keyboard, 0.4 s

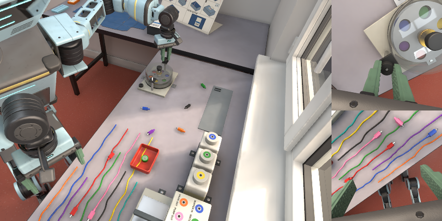R -237 533 270, 0 100 0, -74 0 -67, 110. L 37 639 957, 0 100 0, -92 0 -39, 19. Base. Camera 732, 4 73 68, 100 -6 0

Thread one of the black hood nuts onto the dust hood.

L> e51 x19
